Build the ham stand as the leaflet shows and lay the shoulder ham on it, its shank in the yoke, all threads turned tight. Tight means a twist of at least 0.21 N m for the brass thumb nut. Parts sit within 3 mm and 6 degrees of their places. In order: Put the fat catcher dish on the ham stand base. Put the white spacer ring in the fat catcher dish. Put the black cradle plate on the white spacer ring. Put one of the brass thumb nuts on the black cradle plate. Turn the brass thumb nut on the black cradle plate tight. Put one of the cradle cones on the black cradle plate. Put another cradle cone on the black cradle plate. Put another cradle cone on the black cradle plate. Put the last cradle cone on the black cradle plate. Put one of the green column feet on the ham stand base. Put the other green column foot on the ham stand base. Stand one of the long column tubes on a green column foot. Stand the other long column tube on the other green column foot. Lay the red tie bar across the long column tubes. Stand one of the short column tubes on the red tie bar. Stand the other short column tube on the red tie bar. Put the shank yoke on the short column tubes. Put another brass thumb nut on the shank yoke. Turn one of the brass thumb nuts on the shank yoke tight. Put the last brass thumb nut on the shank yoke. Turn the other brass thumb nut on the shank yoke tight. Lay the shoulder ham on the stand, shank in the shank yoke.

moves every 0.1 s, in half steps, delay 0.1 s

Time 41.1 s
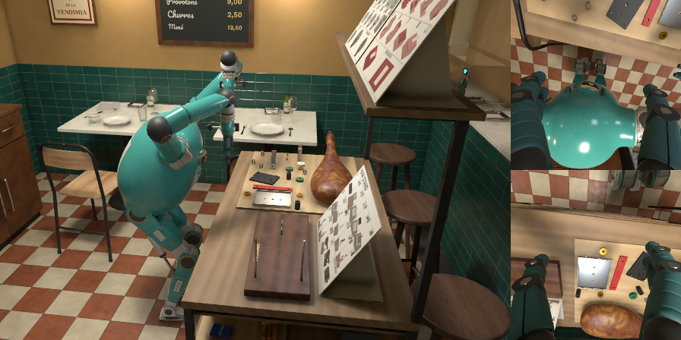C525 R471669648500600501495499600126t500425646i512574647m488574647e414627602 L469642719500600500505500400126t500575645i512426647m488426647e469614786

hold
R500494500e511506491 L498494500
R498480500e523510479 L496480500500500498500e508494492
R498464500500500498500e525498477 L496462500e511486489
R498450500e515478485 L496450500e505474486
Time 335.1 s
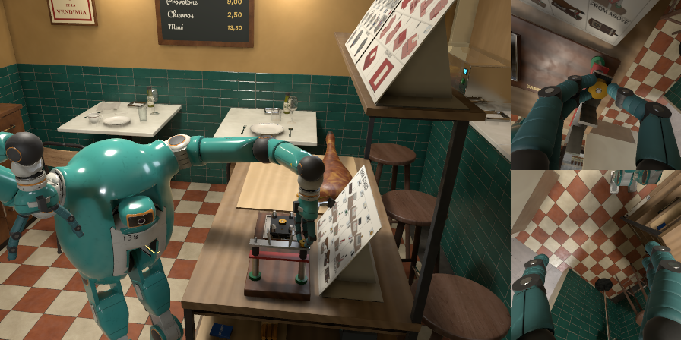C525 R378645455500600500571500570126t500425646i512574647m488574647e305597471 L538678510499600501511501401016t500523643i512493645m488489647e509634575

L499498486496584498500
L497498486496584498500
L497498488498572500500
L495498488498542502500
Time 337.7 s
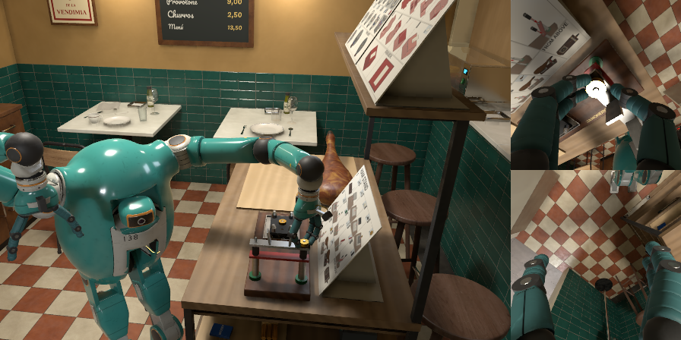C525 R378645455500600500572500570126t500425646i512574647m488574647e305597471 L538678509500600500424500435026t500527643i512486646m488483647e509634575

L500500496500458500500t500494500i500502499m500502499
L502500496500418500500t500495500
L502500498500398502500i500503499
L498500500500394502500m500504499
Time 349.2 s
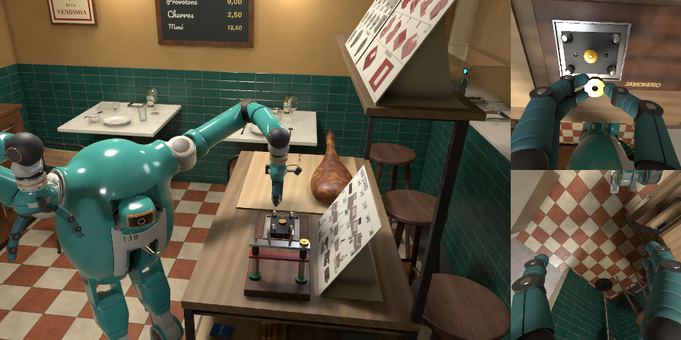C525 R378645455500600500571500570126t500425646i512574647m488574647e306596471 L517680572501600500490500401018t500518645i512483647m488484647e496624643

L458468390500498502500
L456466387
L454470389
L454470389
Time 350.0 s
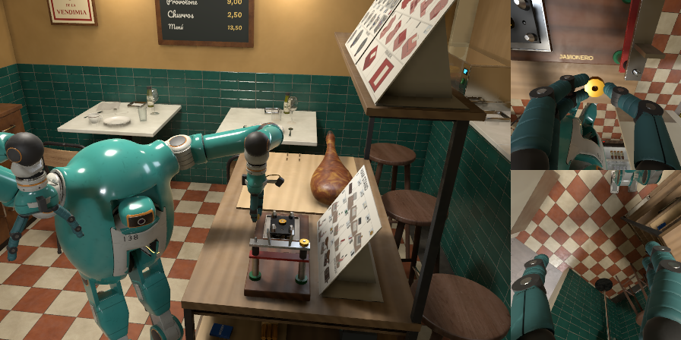C525 R378645455500600500571500570126t500425646i512574647m488574647e306596471 L499668524500600500491500400018t500518645i512483647m488484647e511630594

L470508424e488480429
L479516451e490490455
L491512477
L498504494
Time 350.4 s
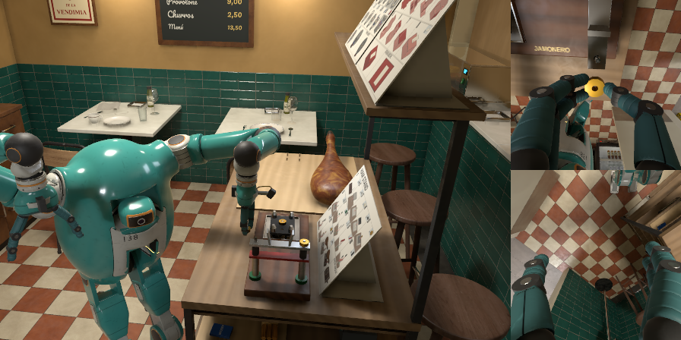C525 R378645455500600500571500570126t500425646i512574647m488574647e305596471 L494670512500600500491500400018t500518645i512483647m488484647e509628582

hold
hold
L516504499500500496500
L530508498
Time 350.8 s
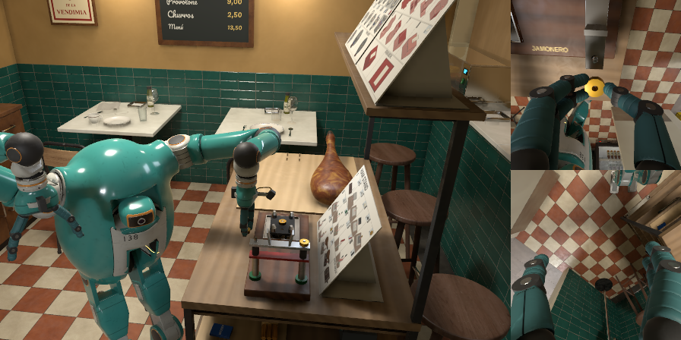C525 R378645455500600500572500570126t500425646i512574647m488574647e305596471 L495671512501600500491500400018t500518645i512483647m488484647e510628583

L536508498502500496500
L532506500502500496500
L518506499500500496500
L506508500
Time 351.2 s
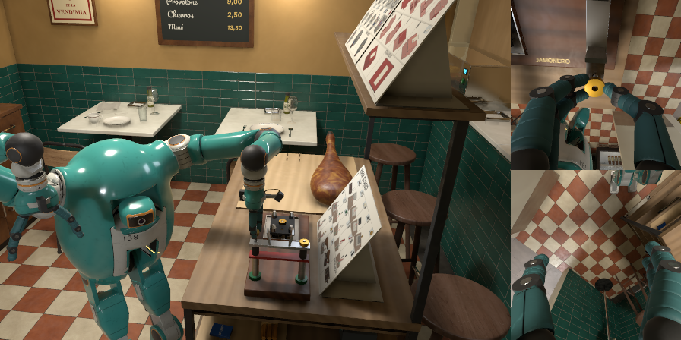C525 R378645455500600500572500570126t500425646i512574647m488574647e305596471 L502672512503600501491501400018t500518645i512483647m488484647e510629583

L500512500
L500514500
L500516500
L500516500
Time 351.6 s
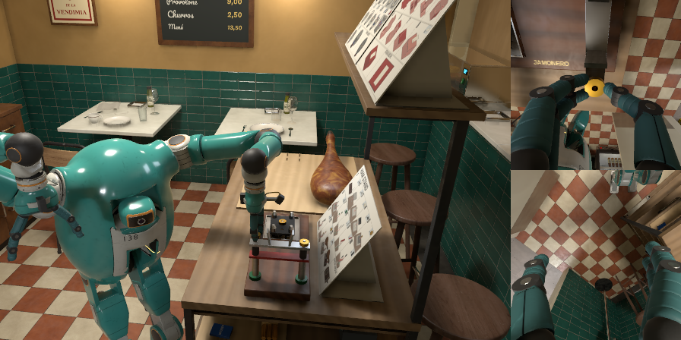C525 R378645455500600500571500570126t500425646i512574647m488574647e305596471 L502675512504600501491501400018t500518645i512483647m488484647e510630583

L500510500
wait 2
L500500500t500492497i500507498m500506498
Lt500497499i500502499m500502499
Lt500501500i500499500m500499500
Lt500502500i500498500m500498500
Lt500503500i500497500m500497500
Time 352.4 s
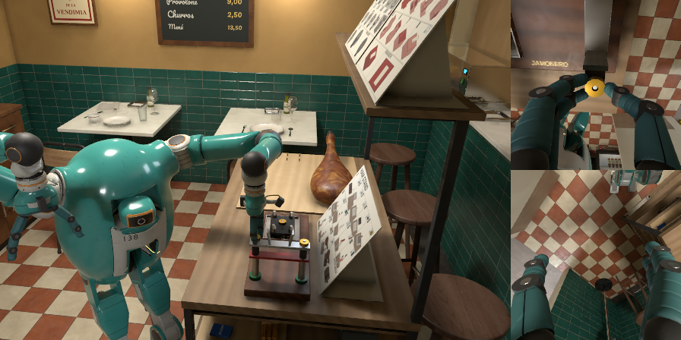C525 R378645455500600500571500570126t500425646i512574647m488574647e305596471 L502677512504600501491501400022t500521645i512481647m488482647e510631583

Lt500504500i500496500m500496500
Lt500512500i500487500m500486500
Lt500519500i500481500m500480500
Lt500524500i500476500m500475500
Lt500527500i500474500m500473500
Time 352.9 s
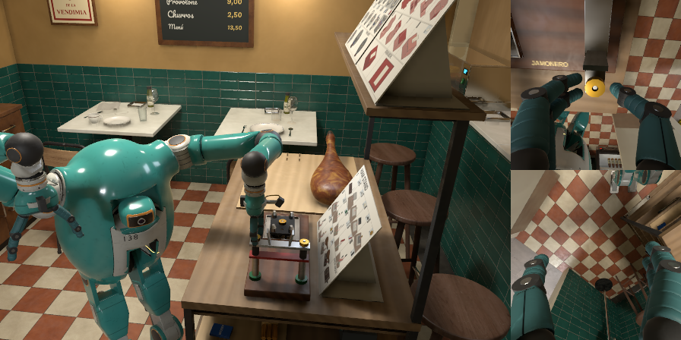C525 R378645455500600500572500570126t500425646i512574647m488574647e305596471 L502677512504600501491501400051t500535646i512467647m488467647e510631583

Li500479499m500479499
Lt500512500i500487499m500487499
hold
hold
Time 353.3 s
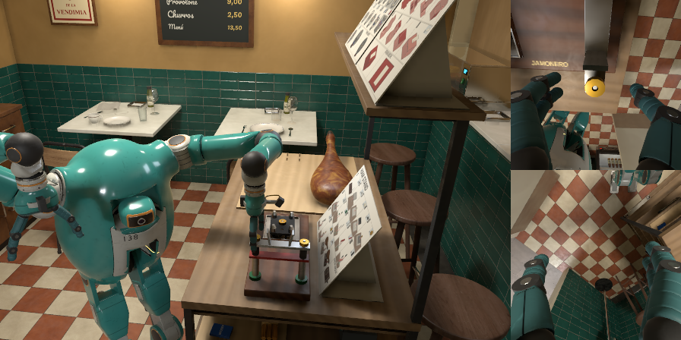C525 R378645455500600500571500570126t500425646i512574647m488574647e305596471 L502677512504600501491501400097t500558646i512444647m488444647e510631583

hold
hold
L500500504
L503500518500500504500
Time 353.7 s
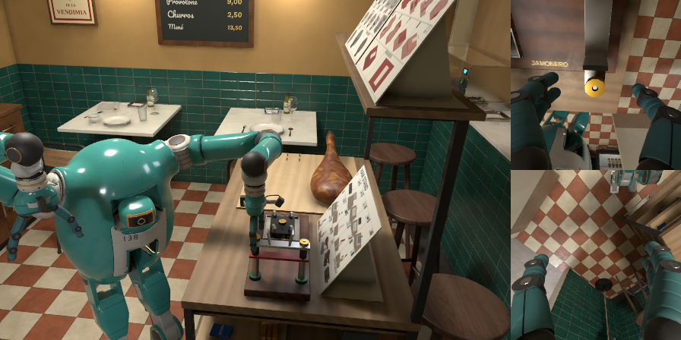C525 R378645455500600500571500570126t500425646i512574647m488574647e305596471 L501677512504600501491501400099t500559646i512443647m488443647e510631583

L504500534498500508500
L506500544
L503502548
L485500547
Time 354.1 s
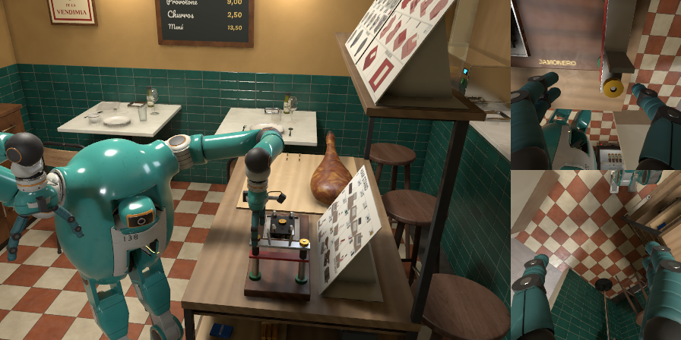C525 R378645455500600500571500570126t500425646i512574647m488574647e305596471 L502677521500600499491499400099t500559646i512442647m488443647e512631593

L469500548
L477500547t500497500
L498500540t500494500
L523500523t500494500
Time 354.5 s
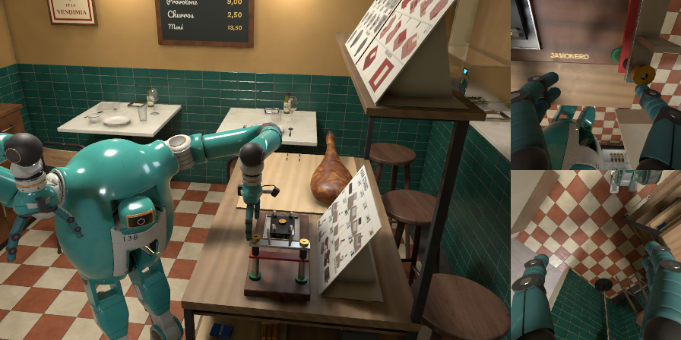C525 R378645455500600500572500570126t500425646i512574647m488574647e305596471 L498677530501600499491499400101t500561645i512442647m488443647e511630602

L542502504
L549502483
L546502464t500504500
L526502455500498500500t500508500
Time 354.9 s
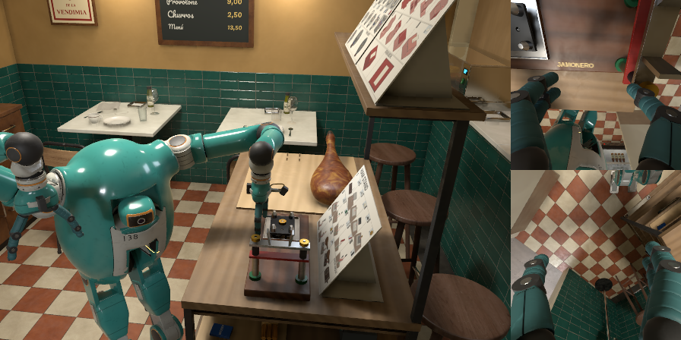C525 R378645455500600500571500570126t500425646i512574647m488574647e306596471 L507677529500600500491500400091t500550646i512442647m488443647e512631601

L502500458t500512500
L475500475t500511499
L460500496t500505499
L455500516t500500499e497486510
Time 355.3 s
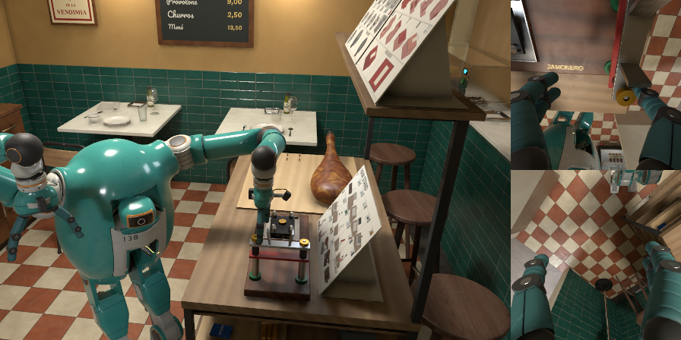C525 R378646455500600500572500570126t500425646i512574647m488574647e305596471 L504677523500600500491500400104t500564645i512442647m488443647e512632595

L458500532t500497500e499486526
L476498539t500493501
L498500538t500492502
L523500523t500492502
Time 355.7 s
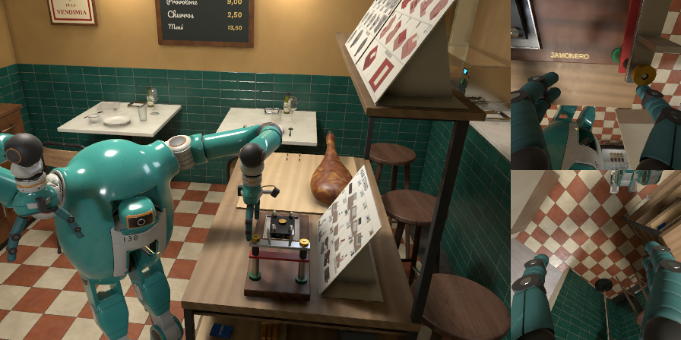C525 R378645455500600500571500570126t500425646i512574647m488574647e305597471 L498677530500600499491500400101t500561645i512442647m488443647e511630602

L540502504t500495501
L551500483
L552504467
L530504458t500507499
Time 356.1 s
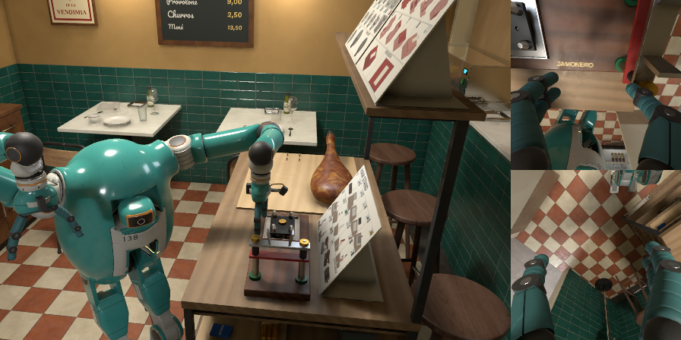C525 R378645455500600500571500570126t500425646i512574647m488574647e305597471 L507677529500600500491500400090t500549646i512442647m488443647e512631601

L502500458t500510499
L475498475t500508499
L460498496t500505499
L455500518
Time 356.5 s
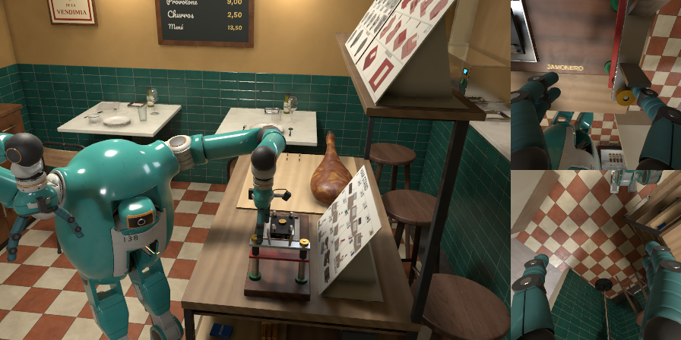C525 R378645455500600500572500570126t500425646i512574647m488574647e305597471 L504677523500600500491500400103t500562645i512442647m488443647e512631595

L456500532t500498500
L474500541t500494501
L498500540t500492502
L523502523t500493502
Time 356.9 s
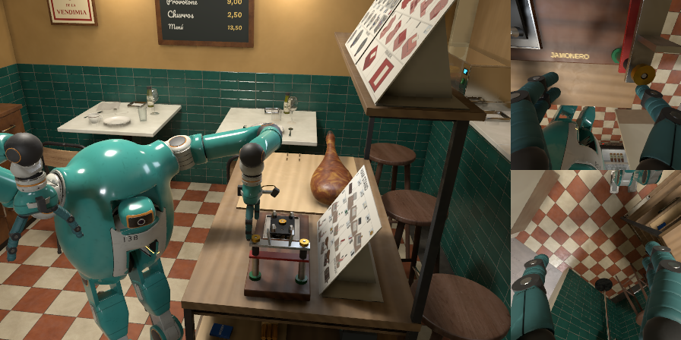C525 R378645455500600500571500570126t500425646i512574647m488574647e305597471 L498677530500600500491500400101t500561645i512442647m488443647e512630602

L540502504
L551502483t500499500
L552504465
L528504457t500508499
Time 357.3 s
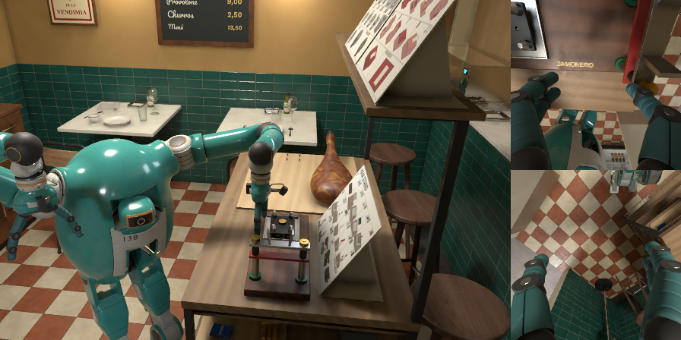C525 R378645455500600500571500570126t500425646i512574647m488574647e306597471 L507677528500600500491500400090t500549646i512442647m488442647e512631601

L502500458t500512499
L477500477t500508499
L464500494t500505499
L474500503t500500499
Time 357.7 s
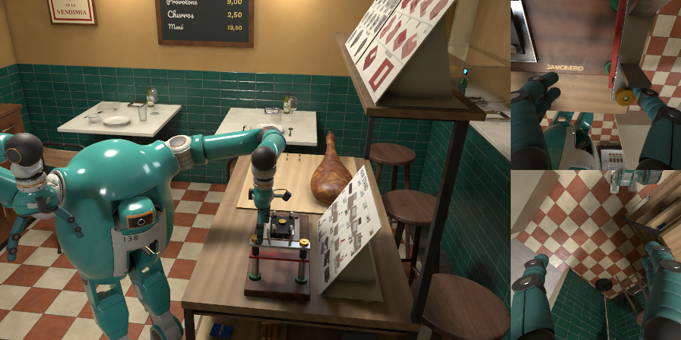C525 R378645455500600500572500570126t500425646i512574647m488574647e305597471 L504677523500600500491500400103t500562645i512442647m488442647e512632595

L488500501t500497500
Lt500495501
Lt500495501
Lt500494501
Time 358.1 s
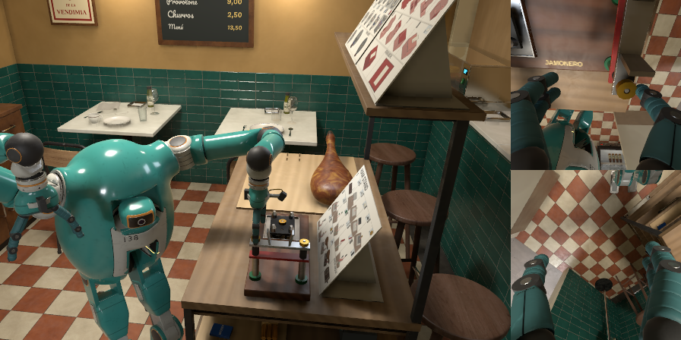C525 R378646455500600500572500570126t500425646i512574647m488574647e305597471 L503677523500600500492500400103t500562645i512442647m488442647e512632595

Lt500494501
Lt500493501
L496500506
L481500519t500493501
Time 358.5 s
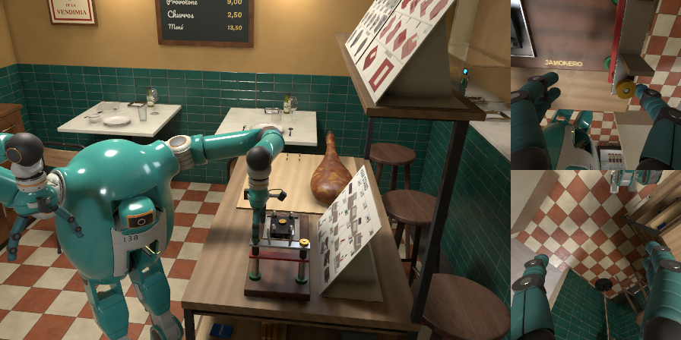C525 R378646455500600500572500570126t500425646i512574647m488574647e305597471 L502677523500600500491500400102t500562645i512442647m488442647e512632595

L466500534t500492501e496488528
L476498543t500490502
L500498540t500490502
L525504525t500493501
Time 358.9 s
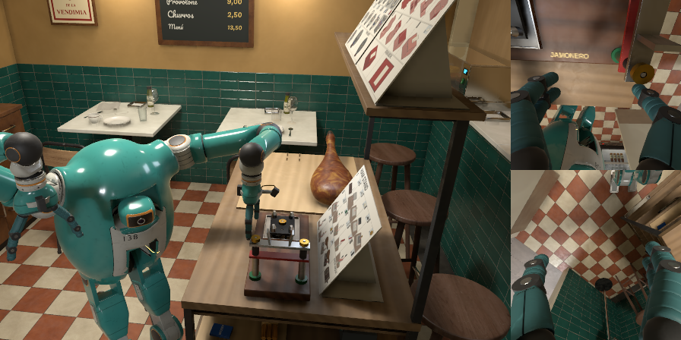C525 R378645455500600500571500570126t500425646i512574647m488574647e305596472 L498677530500600500491500400096t500555646i512442647m488442647e511630602

L540502504t500502500
L545500482t500505499
L540500468t500507499
L524500459t500510499
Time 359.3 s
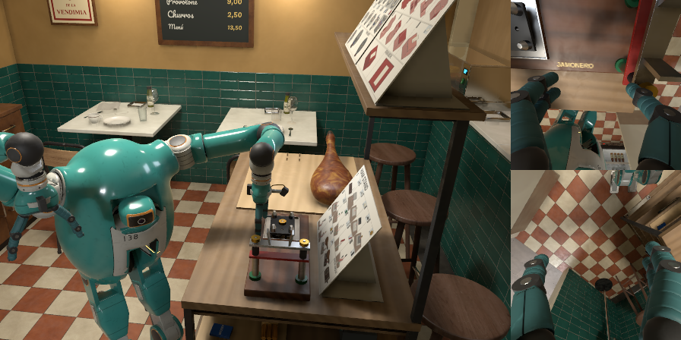C525 R378645455500600500571500570126t500425646i512574647m488574647e305596472 L507677529500600500491500400090t500550646i512442647m488442647e512631601

L504500458t500513498
L477500473t500511498
L458500494
L453498517t500499500
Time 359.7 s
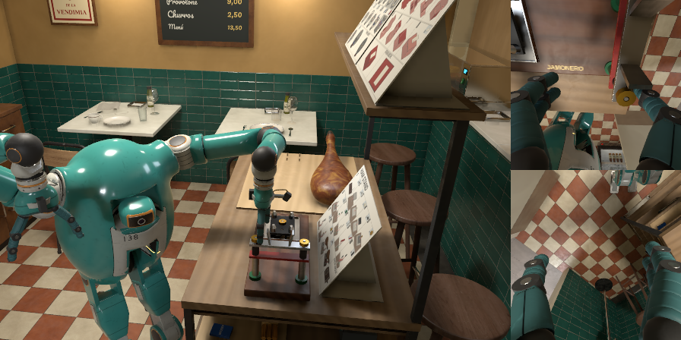C525 R378646455500600500572500570126t500425646i512574647m488574647e305596471 L504677523500600500491500400104t500564644i512442647m488442647e512631595

L458500532t500496501
L476500539t500493502
L498500538t500491502
L523500523t500492501
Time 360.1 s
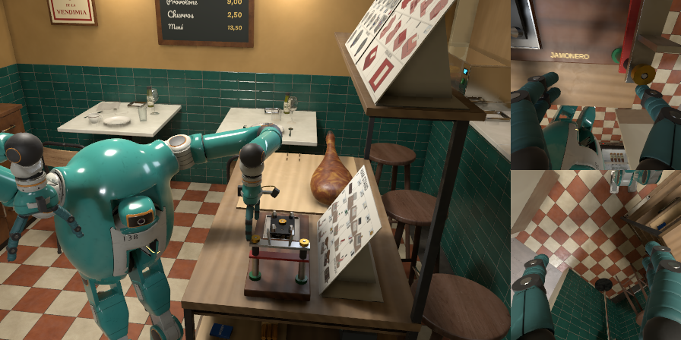C525 R378645455500600500571500570126t500425646i512574647m488574647e305596472 L498677530500600500491500400101t500561645i512442647m488442647e511631602

L540502504
L551500483t500499500
L548502467t500504500
L528502457t500508500
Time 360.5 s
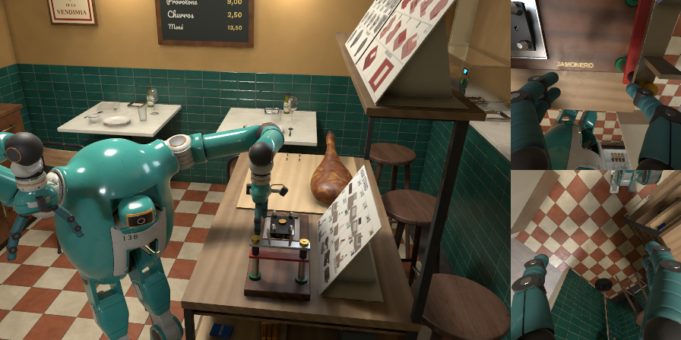C525 R378645455500600500571500570126t500425646i512574647m488574647e305596472 L507677529500600500491500400090t500549646i512442647m488442647e512632601

L502500458t500512499
L475498475t500511498
L460498496
L455500518t500501500
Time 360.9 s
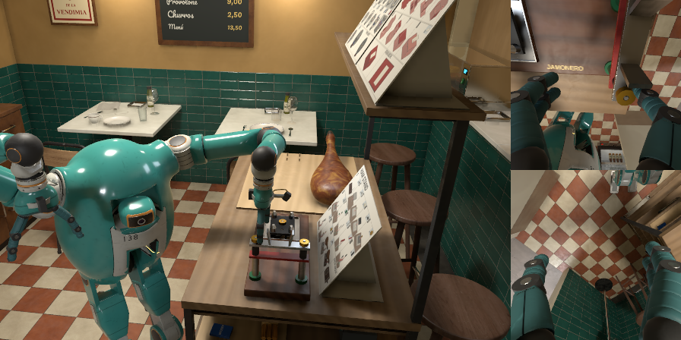C525 R378646455500600500572500570126t500425646i512574647m488574647e305596471 L504677523500600500491500400104t500563645i512442647m488442647e512632595

L458500532t500497501e499488526
L474500539t500493501
L496500538t500491502
L523500523t500492501
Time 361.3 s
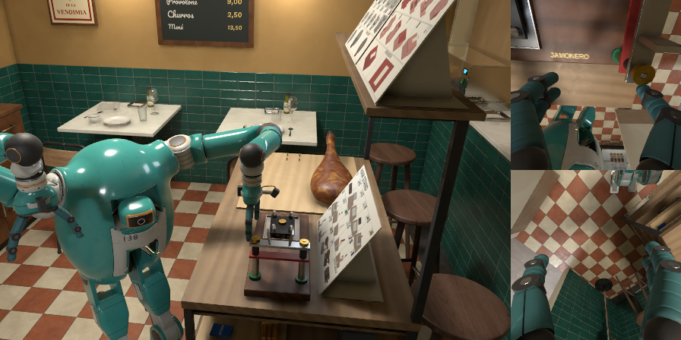C525 R378645455500600500572500570126t500425646i512574647m488574647e305596471 L498677530500600500491500400101t500561645i512442647m488442647e511630602

L540500504
L551502483
L550504467t500504500
L528502457t500508500
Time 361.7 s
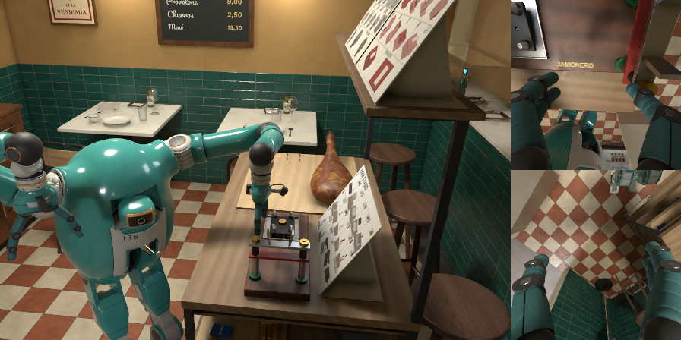C525 R378645455500600500571500570126t500425646i512574647m488574647e305596471 L507677529500600500491500400090t500550646i512442647m488442647e512631601

L502498458t500511499
L475498475t500510499
L460500496t500506499
L453500515
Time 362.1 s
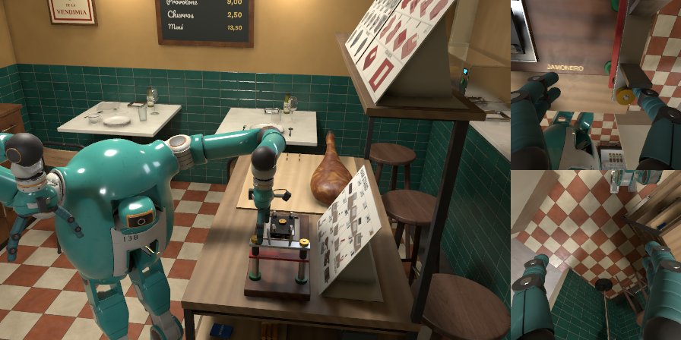C525 R378646455500600500572500570126t500425646i512574647m488574647e305596471 L504677523500600500491500400104t500563645i512442647m488442647e512632595

L453500521t500499500
L466500494t500495501
L490500461t500494501
L526500457
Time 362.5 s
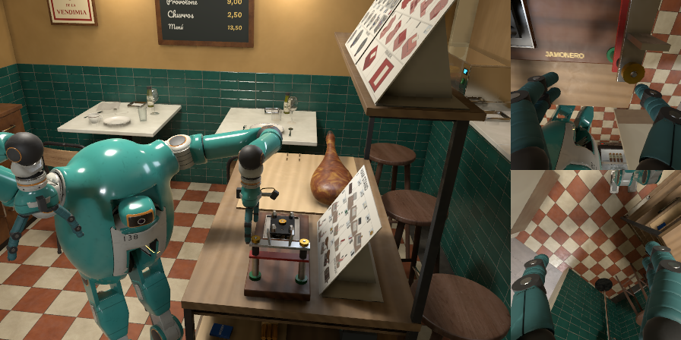C525 R378645455500600500571500570126t500425646i512574647m488574647e305596471 L497677521500600500491500400102t500562645i512442647m488442647e512632593

L553500477
L550500509
L526500531t500499500
L496500530
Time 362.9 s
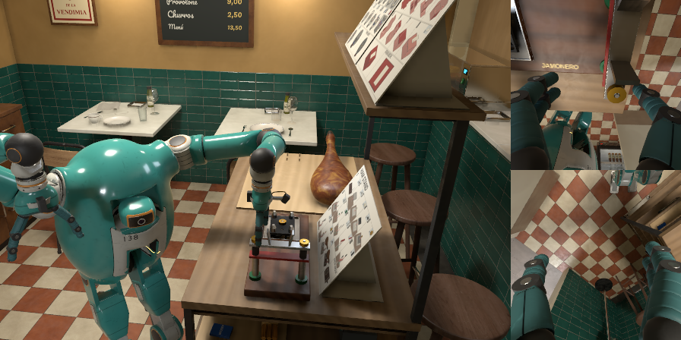C525 R378645455500600500571500570126t500425646i512574647m488574647e305596471 L506677522500600500491500400100t500560645i512442647m488442647e512632594

L471500520
L457502518
L453502517t500494501e499490510
L466502494t500491502
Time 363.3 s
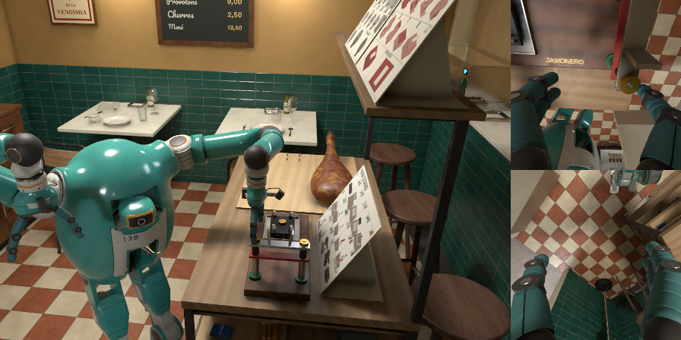C525 R378646455500600500572500570126t500425646i512574647m488574647e305597471 L499677525500600499491499400105t500564644i512442647m488442647e512631597

L490500463t500492502
L526500457t500498500
L553500475t500501500
L548500507
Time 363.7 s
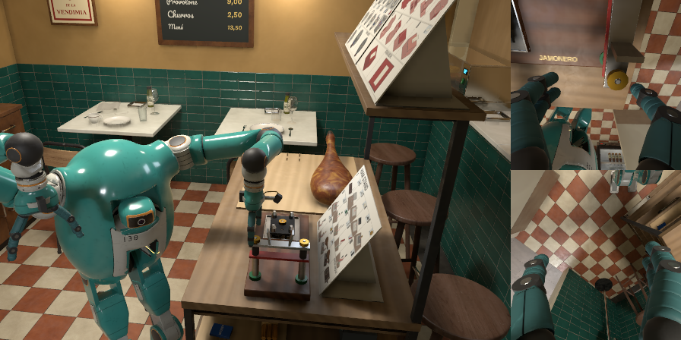C525 R378646455500600500571500570126t500425646i512574647m488574647e305597471 L503677518500600500491500400098t500558646i512442647m488442647e512632591

L526500531
L496500532
L473500519
L474500507
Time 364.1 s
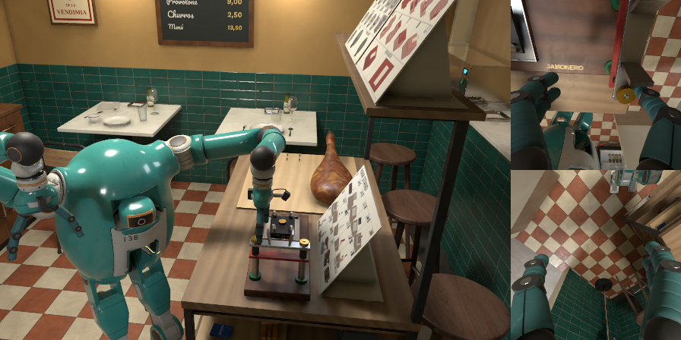C525 R378645455500600500571500570126t500425646i512574647m488574647e305597471 L504677523500600499492499400105t500564645i512442647m488442647e512632596

L486500505t500494501
Lt500492501
Lt500491501
Lt500490501
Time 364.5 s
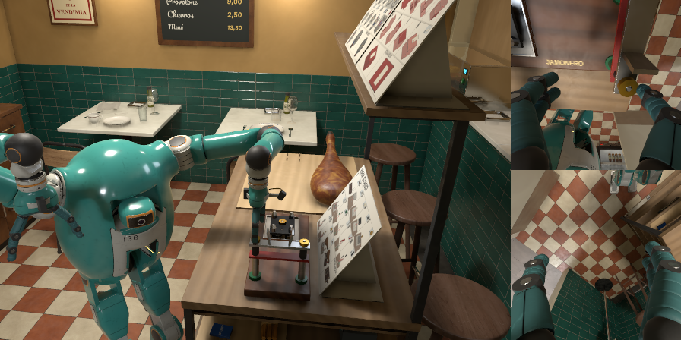C525 R378646455500600500572500570126t500425646i512574647m488574647e305597471 L502677523500600499491499400105t500565644i512442647m488442647e512631596

L498500500t500493501i500504500m500504500
L497500482t500495501i500512500m500512500
L496500460t500496501i500512500m500512500
L497502444i500512500m500512500
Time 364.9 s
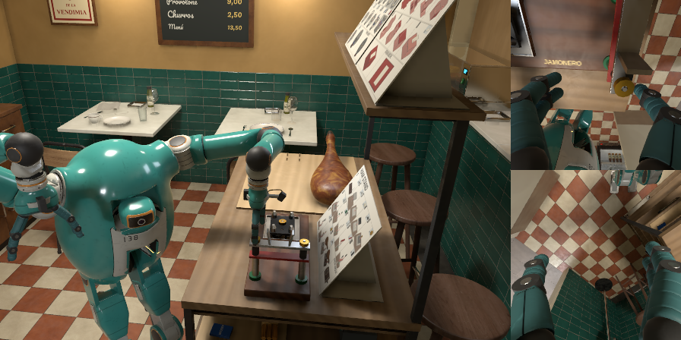C525 R378645455500600500571500570126t500425646i512574647m488574647e305597471 L502677519500600500491500400092t500560645i512451647m488452647e512632591

L497504444500494500500i500512500m500512500
L500502466500456500500i500512500m500512500
L501500490500416500500i500512500m500512500
L500500502500398500500i500512500m500512500
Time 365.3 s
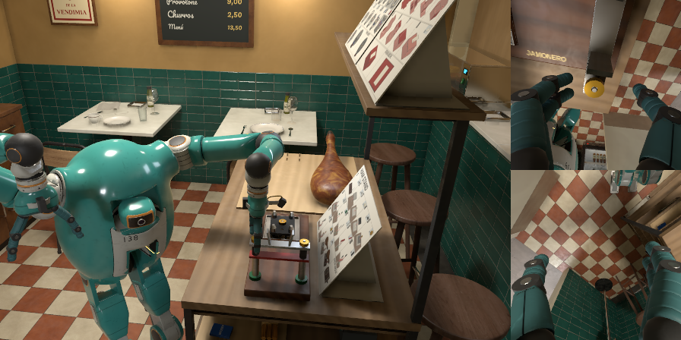C525 R378646455500600500571500570126t500425646i512574647m488574647e305597471 L502678512500600500523500403078t500560645i512465647m488465647e511632584

L500500504500402500500i500512500m500512500
L500500502500438500500i500512500m500512500
Li500512500m500512500
Li500512500m500512500
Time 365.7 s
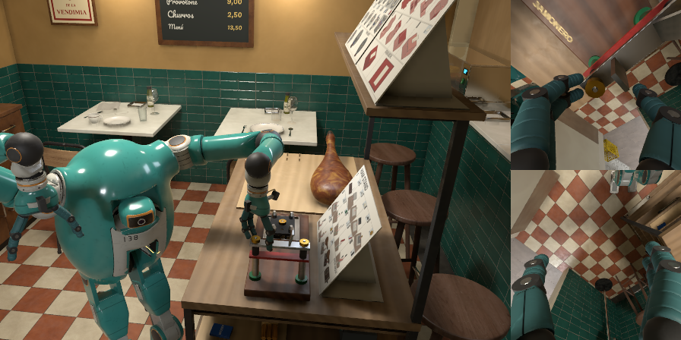C525 R378645455500600500571500570126t500425646i512574647m488574647e305597471 L502678512500600500564500423064t500560645i512479647m488479647e511631585

Lt500486500i500502499m500502499
Lt500474499i500507496m500508496
L502500498t500464496i500515493m500516492
Lt500464493i500520491m500522490e498492500
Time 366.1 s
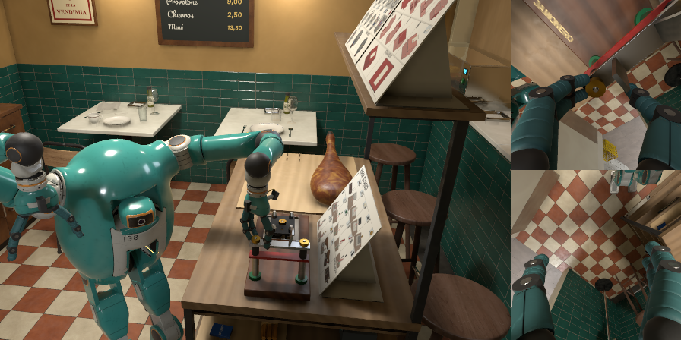C525 R378645455500600500571500570126t500425646i512574647m488574647e305597471 L502678512500600500564500423034t500536645i512486644m488484645e511631585

Lt500476494m500520491
Lt500480492i500526490m500528489
Li500526490m500528489
Lt500482493m500528489
